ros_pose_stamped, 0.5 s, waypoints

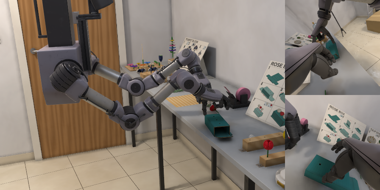R 687 -123 892, 21 23 -95, 98 3 22, 88, tips 15 -5 124, 25 99 125, 5 98 125, -11 40 66, -27 38 59. L 643 29 894, 2 -9 -100, -21 97 -9, 19, tips 15 -30 125, 22 -64 125, 5 -64 125, -12 -64 121, -32 -65 109. Base. Camera 321 -1590 1419, 2 96 -28, 100 -4 -6
right_pose: {position: {x: 0.6873, y: -0.1226, z: 0.8924}, orientation: {x: -0.680, y: -0.716, z: -0.156, w: 0.003}}
right_gripper: {position: 0.0881}
right_thumb: {thumb_x: 0.0148, thumb_y: -0.0046, thumb_z: 0.1241}
right_index: {index_x: 0.0253, index_y: 0.0986, index_z: 0.1251}
right_middle: {middle_x: 0.0050, middle_y: 0.0984, middle_z: 0.1247}
right_ring: {ring_x: -0.0113, ring_y: 0.0398, ring_z: 0.0658}
right_little: {little_x: -0.0271, little_y: 0.0377, little_z: 0.0592}
left_pose: {position: {x: 0.6426, y: 0.0293, z: 0.8940}, orientation: {x: -0.107, y: 0.993, z: -0.044, w: 0.005}}
left_gripper: {position: 0.0190}
left_thumb: {thumb_x: 0.0148, thumb_y: -0.0299, thumb_z: 0.1246}
left_index: {index_x: 0.0220, index_y: -0.0642, index_z: 0.1250}
left_middle: {middle_x: 0.0050, middle_y: -0.0635, middle_z: 0.1251}
left_ring: {ring_x: -0.0123, ring_y: -0.0641, ring_z: 0.1215}
left_little: {little_x: -0.0319, little_y: -0.0653, little_z: 0.1091}
base: {forward: 0.0000, left: 0.0000, turn_left: 0.000}

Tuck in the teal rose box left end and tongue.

right_pose: {position: {x: 0.6882, y: -0.1269, z: 0.8932}, orientation: {x: -0.680, y: -0.716, z: -0.156, w: 0.002}}
right_gripper: {position: 0.0884}
right_thumb: {thumb_x: 0.0146, thumb_y: -0.0046, thumb_z: 0.1241}
right_index: {index_x: 0.0256, index_y: 0.0992, index_z: 0.1251}
right_middle: {middle_x: 0.0050, middle_y: 0.0985, middle_z: 0.1247}
right_ring: {ring_x: -0.0113, ring_y: 0.0398, ring_z: 0.0659}
right_little: {little_x: -0.0274, little_y: 0.0381, little_z: 0.0595}
left_pose: {position: {x: 0.6437, y: 0.0246, z: 0.8944}, orientation: {x: -0.107, y: 0.993, z: -0.046, w: 0.005}}
left_gripper: {position: 0.0185}
left_thumb: {thumb_x: 0.0147, thumb_y: -0.0298, thumb_z: 0.1246}
left_index: {index_x: 0.0218, index_y: -0.0647, index_z: 0.1250}
left_middle: {middle_x: 0.0050, middle_y: -0.0632, middle_z: 0.1251}
left_ring: {ring_x: -0.0125, ring_y: -0.0641, ring_z: 0.1214}
left_little: {little_x: -0.0315, little_y: -0.0646, little_z: 0.1091}
base: {forward: 0.0320, left: -0.0997, turn_left: -0.029}
